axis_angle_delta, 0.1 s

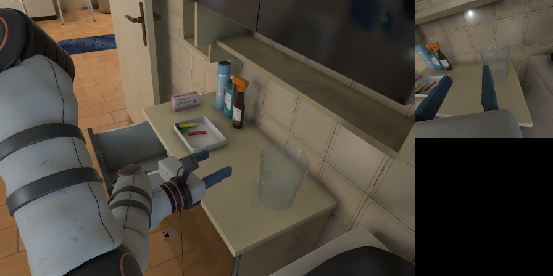R 301 -377 409, 81 -58 -5, -57 -81 10, 74. Camera -168 -470 862, 77 22 -60, 30 -95 3

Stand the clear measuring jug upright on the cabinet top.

position: -1.6 -3.8 -1.5; rotation: 0.02 -0.97 0.23 6.4; gripper: 7.8
